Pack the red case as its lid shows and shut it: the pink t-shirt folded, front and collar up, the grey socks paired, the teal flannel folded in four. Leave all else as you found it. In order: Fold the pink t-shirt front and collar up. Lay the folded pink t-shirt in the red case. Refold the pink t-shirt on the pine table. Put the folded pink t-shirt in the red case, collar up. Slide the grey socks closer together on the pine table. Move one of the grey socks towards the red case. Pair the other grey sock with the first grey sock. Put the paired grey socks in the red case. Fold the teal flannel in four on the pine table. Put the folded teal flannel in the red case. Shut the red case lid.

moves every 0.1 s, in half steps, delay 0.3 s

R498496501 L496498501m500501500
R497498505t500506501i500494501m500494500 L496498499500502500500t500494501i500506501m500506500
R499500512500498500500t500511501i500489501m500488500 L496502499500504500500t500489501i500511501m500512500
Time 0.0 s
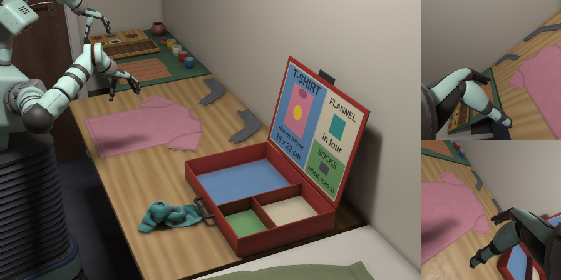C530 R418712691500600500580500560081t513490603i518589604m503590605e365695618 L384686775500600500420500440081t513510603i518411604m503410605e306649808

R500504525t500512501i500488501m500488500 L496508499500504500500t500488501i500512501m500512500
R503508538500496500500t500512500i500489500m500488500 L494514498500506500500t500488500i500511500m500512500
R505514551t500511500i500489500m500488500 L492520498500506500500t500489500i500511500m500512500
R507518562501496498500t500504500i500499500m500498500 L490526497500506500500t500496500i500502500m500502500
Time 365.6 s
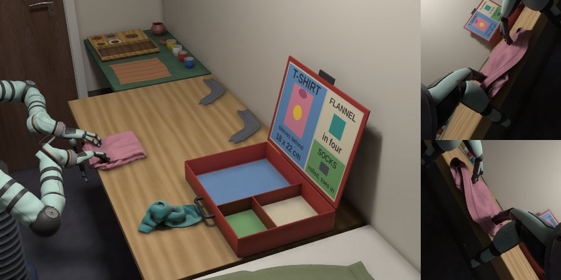C530 R390775667539591517566460564081t513489603i518586605m503590605e371758572 L375775703539591516408540498081t513511603i517415605m503410605e305743764

Ri500491502 Li501509502
hold
Li501510502
hold
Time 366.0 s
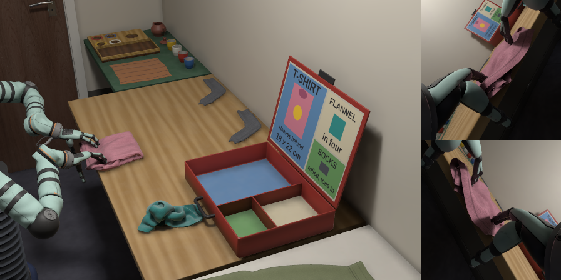C530 R389775667539591517566460564081t513490603i517583606m504589605e371758572 L374775703540590516409541498081t513511603i518416605m504410605e305743764

Rm500500501
Ri500491501
hold
Li501510502
Rm499501500
hold
Li500510502
Rm500501499
hold
hold
L498502499
hold
hold
Li501509501
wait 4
Rm501501500 Li500509502m500499500
hold
Lm499499500
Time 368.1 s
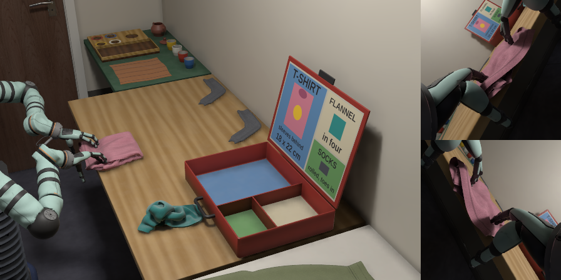C530 R389775667539591517566460564081t513490603i517582606m504590605e371758572 L374775703540590516409541498081t513511603i517417606m504410605e305743764

Ri500492502
hold
hold
Rm499500500
hold
hold
Ri500493501m500500501
hold
hold
Ri501494501
hold
Rm500500499
hold
hold
Ri500493501
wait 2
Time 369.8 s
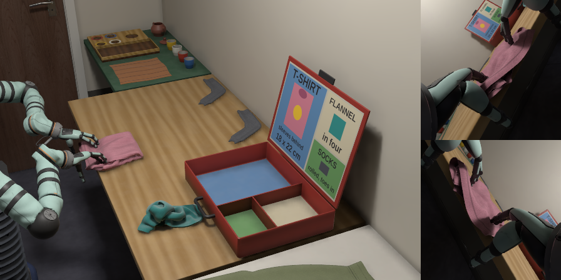C530 R389775667539591517566460564081t513490603i518582606m504590605e371758572 L374775703540590516409541498081t513511603i517417606m503410605e305743764

hold
Ri501492501
hold
hold
Ri500492502
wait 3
Rm500500501
Li501509501
Ri500493501
Rm499500500
Li501509502m501500500
Ri500494501
hold
Ri501494501
hold
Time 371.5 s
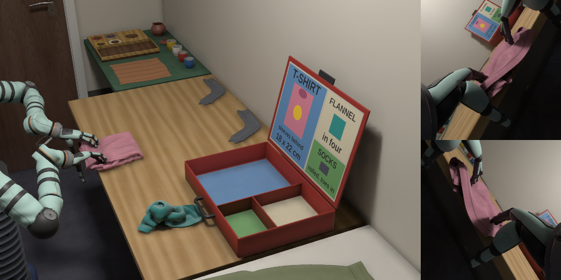C530 R389775667539590517566460564081t513490603i517582606m503590606e371758572 L374775703540590516409541498081t513511603i518417606m504410605e305743764

Rm500500499
hold
Li500509501
Ri500493501
Rm501500500
hold
hold
Ri500492502m500500501
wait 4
Ri501493501
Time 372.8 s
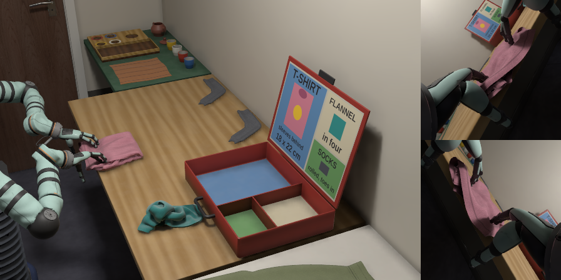C530 R389775667539590517566460564081t513490603i518582606m503590606e371758572 L374775703540590516409541498081t513511603i518417606m504410605e305743764

Ri501494501m499500500
Ri501495501
hold
Ri500495501
hold
Rm500500499
Rt500504501m500499499 Lt500495501i500508502m500501500
R500502500501500498500t500511501i500494500m500493500 L498504499502500499500t500489501i500502501m500507500
R498502501502500492500t500516501i500490499m500488500 L499504498503500495500t500484501i500501500m500512500
R498502501503500490500t500513500i500501499m500487500 L499504498504500493500t500487500i500499500m500512500
R498502501503500490500t500511500i500504500m500487500 L499502498504500491500t500489500m500512500
R496502501503500490500t500506500m500488500 L499502498504500491500t500494500m500512500
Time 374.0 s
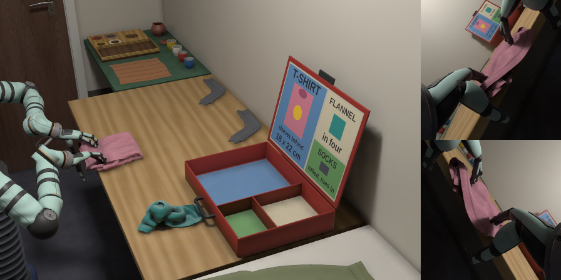C530 R389775667542589518564457563070t513500605i517580605m503584605e370759572 L374775702542589517410543499072t513500604i517416606m504416605e305744764

R496502501504500491500t500507500i500492501m500498501e498502499 L499502498504500491500i501501500m500501500
R498502501504500491500t500501500i501496500 L499502498504500491500t501486499i500510502m500504500
R498500501504500491500i501496500 L499502498504500491500t500499500i500501500m500501500
R498500501503500490500i500493500m501500500 L499500498504500491500i500505499m499500500
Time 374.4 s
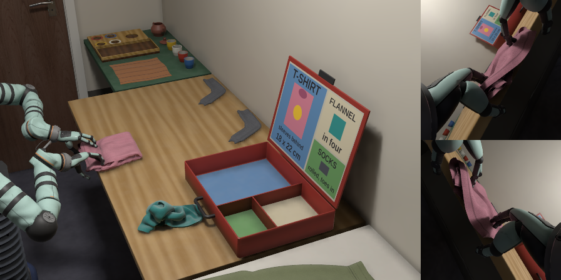C530 R388775667548585521561450562056t513511604i517582606m503575605e369760571 L374775702549585520413550500059t513490604i517415606m504423605e304747763

R497500503503500488500i500489500 L499500498505500489500i500509499m500499500
R497500503505500489500t500503500i500498501m500499500 L499500498505500489500i500510500
R496500501504500491500t501520497i500490500m500492499 L497498495504500491500t500498500i500504500m500501500e503502497
R496498501504500491500t499500500i500497500m500497500 L497498495504500491500t501482497i500510501m500507500
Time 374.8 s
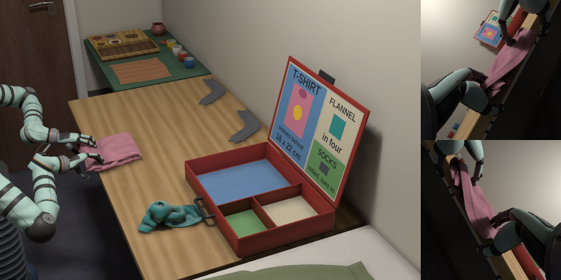C530 R389775668555580523557444560053t513510604i518575606m503576606e368762571 L374776702555580523417556502054t513488604i517421605m503422605e304749762

R498498501505500489500i500494499m500495500 L499498498505500489500t500501500i500503500m500503500
R496498501503500488500t499490501i500496499m500497500 L499498498505500489500i501504500m500505500
R496498501503500490500i500495499 L499498498504500491500m500505500
R496498499504500493500 L496498499502500492500i500504500
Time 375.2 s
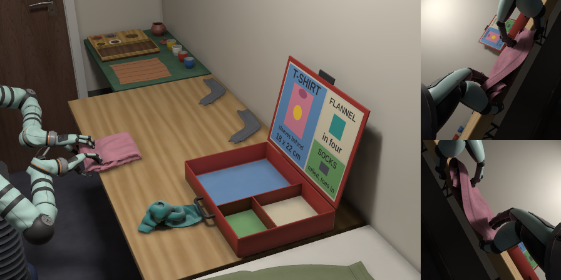C530 R388775668561575526552437558044t513515604i517572606m503571605e366763570 L374775701561575526422563504040t513480604i517428606m503426605e304750761

R498498499i501497500 Lt501490499i500505500m500502500
L498498499t500501500i500500499
Li500502500m500502500
hold
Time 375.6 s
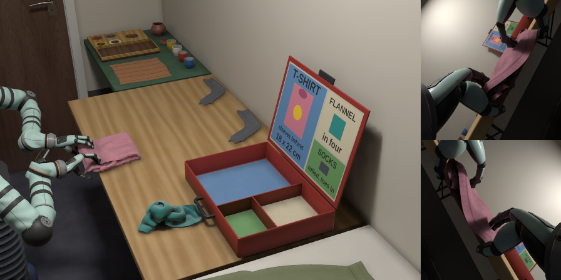C530 R388775668565571527549433556045t512511605i518568605m503569605e365764570 L374775701565571527426567506044t513487604i518430606m503430605e303752761

Li500503500
Li500503500
R498500499 Li500503500
Ri500499501 Li500503500
hold
R500498500 Li500503500
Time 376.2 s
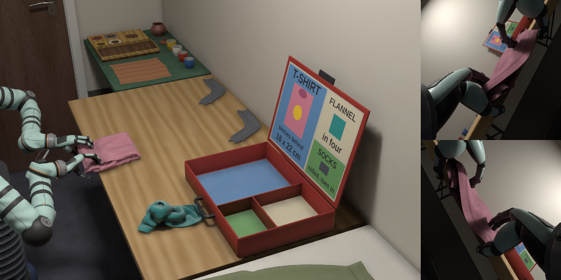C530 R388775668565571527549433556045t512511605i518567605m503569605e365764570 L374775701565571527426567506046t513489604i518431605m503431605e303752761

Ri499499500
Li500503500
hold
Rt500504500i500496500m500496500 Lt500496500i500505500m500504500
R499498502501500496500t500505500i501495500m500495500 L500498500503500497500t500495500m500505500
R499498502502500492500m500495500 L502498499504500493500i500505500m500505500
R499498502502500492500t500505500i500494500m500495500 L502498499504500493500t500496500i500505500m500506500
